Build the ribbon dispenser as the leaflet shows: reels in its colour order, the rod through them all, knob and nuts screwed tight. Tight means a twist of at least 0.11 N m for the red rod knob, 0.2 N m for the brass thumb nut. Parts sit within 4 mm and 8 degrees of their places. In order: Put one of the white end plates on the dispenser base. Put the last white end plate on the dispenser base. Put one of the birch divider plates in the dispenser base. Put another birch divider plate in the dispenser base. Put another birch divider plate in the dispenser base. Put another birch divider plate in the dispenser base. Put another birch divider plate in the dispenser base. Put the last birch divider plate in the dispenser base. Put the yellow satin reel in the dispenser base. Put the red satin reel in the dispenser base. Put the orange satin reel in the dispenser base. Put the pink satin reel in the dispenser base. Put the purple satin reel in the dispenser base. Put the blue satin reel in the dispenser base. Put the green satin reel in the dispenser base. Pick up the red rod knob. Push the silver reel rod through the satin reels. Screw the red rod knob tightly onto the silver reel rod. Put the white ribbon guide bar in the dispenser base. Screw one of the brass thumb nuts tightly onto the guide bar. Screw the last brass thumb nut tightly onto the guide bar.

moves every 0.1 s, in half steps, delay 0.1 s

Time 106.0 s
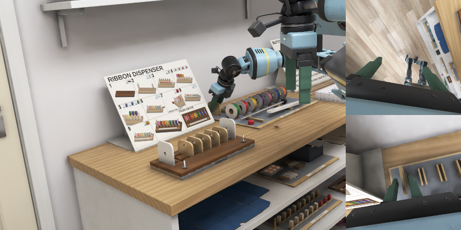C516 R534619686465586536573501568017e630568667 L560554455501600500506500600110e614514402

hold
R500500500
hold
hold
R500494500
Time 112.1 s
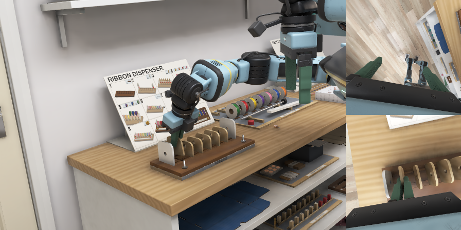C516 R492612556477590536574493567005e562561588 L560554455501600500506500600110e614514402

R500512500
R500510500
R498508500
R496506501
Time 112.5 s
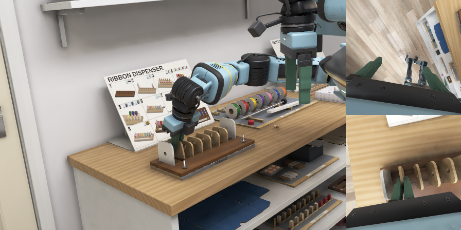C516 R491614556476590536574493567005e562562588 L560554455501600500506500600110e614514402

R494502501
R494504501
R498504500501500506500
R500506500502500512500
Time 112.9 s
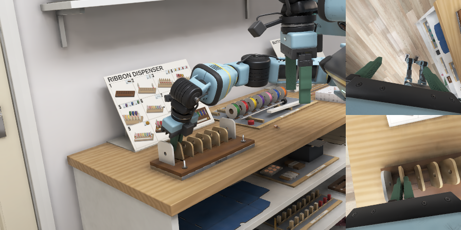C516 R490615557476590536574493567005e562563588 L560554455500600500506500600110e614514402

R502506500502500514500
R504508501500500514500e503492525
R502512502501500508500
R502516502
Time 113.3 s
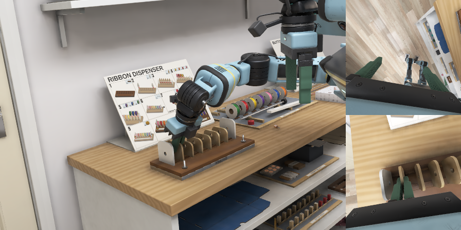C516 R491616556467587537574500567005e563562592 L560554455500600500506500600110e614514402

R500514502500500500500
R500510500
R500506500
hold
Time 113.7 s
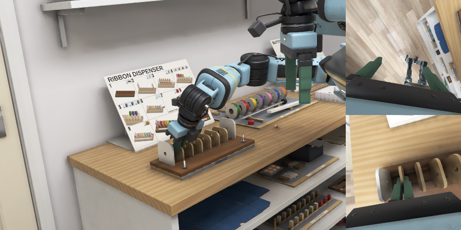C516 R491618556467587537574500567005e562563592 L560554455500600500506500600110e614514402

hold
R500504500500500500515
hold
hold
R500500500
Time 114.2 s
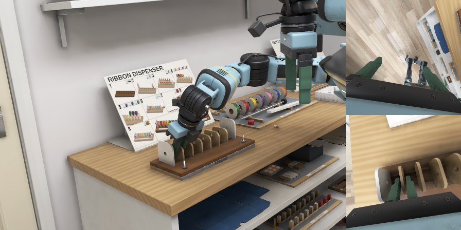C516 R491619556467587537574500567020e562563592 L560554455501600500506500600110e614514402

hold
hold
R500490500
R500478500
R500458500
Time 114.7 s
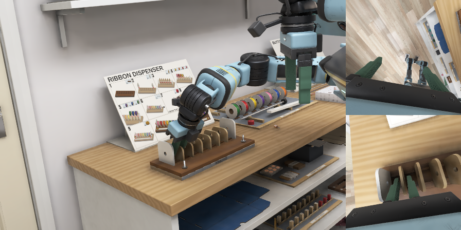C516 R491616556466587537574500567020e563562592 L560554455501600500506500600110e614514402

R500442500
R500434500
R500438500
R500454498
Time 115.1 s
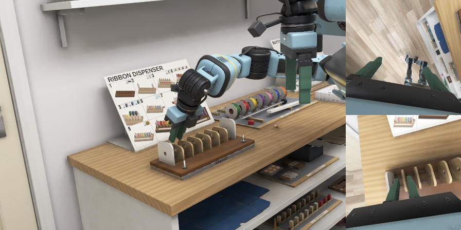C516 R492605557466587537574500567020e563557592 L560554455501600500506500600110e614514402

R500472500
R500486500
hold
hold
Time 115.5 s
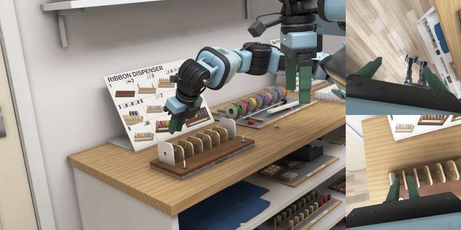C516 R492599556467587537574500567020e564553592 L560554455501600500506500600110e614514402

hold
B501502496
B506508486
B512516473
B518523460
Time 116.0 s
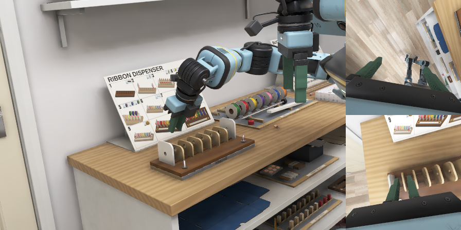C516 R491599560468587538577500564020e564553592 L556554457500600500511500599110e606514401

B522528452
B524529449
B523527452
R500500502 B519524458
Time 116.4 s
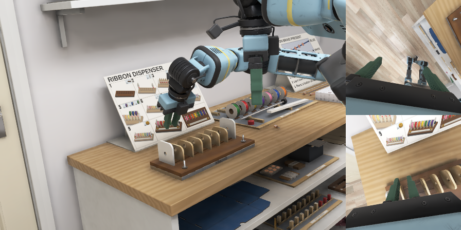C516 R488599572473587542585500553020e565553594 L538554460501600500523500597110e585514400

B514518469
B507510483
hold
hold
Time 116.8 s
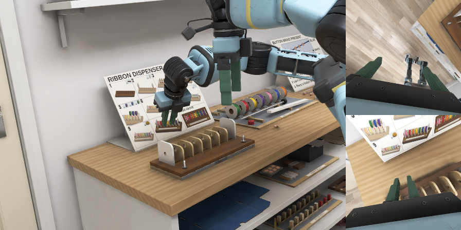C516 R486599579477587544589500546020e565553596 L528554464501600500531500595110e567514400

hold
hold
hold
hold
